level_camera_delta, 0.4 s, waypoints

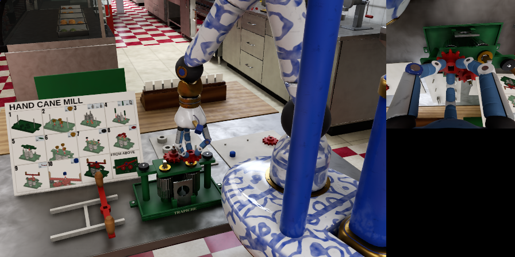R -12 519 899, 0 100 1, -97 0 25, 22, tips 0 -18 145, 17 10 145, -17 9 145. Base. Camera 689, -1 44 90, 100 1 0

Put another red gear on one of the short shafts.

R499509500500500500485t500516493i480489488m519489489 B500500500
